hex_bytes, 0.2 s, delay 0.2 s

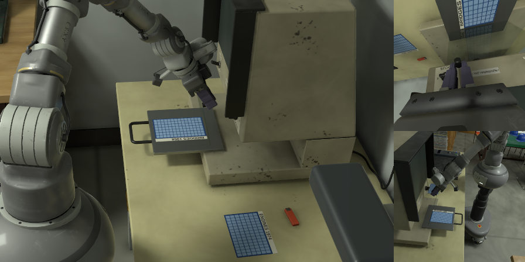R 89 1030 1445, 53 85 8, -16 0 99, 14. Camera 1999, 3 62 79, 100 -5 0

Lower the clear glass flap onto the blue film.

9EF801823800800800E02
